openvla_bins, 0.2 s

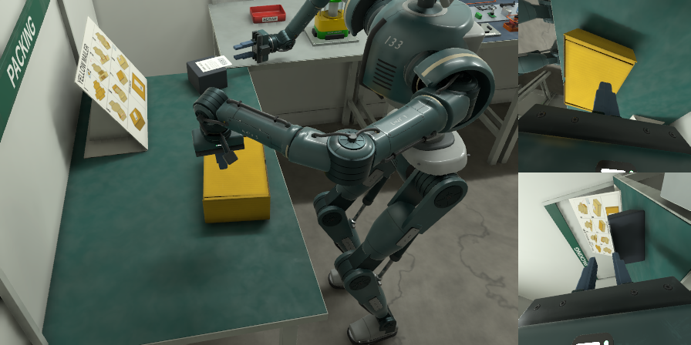R -80 -442 1736, -87 32 -37, -1 74 67, 28. L -88 -22 1145, 4 55 84, -98 17 -6, 0. Base. Camera 1737, -1 -74 -67

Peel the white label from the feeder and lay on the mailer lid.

113 138 130 128 126 127 63 128 128 128 128 128 128 0 128 128 128
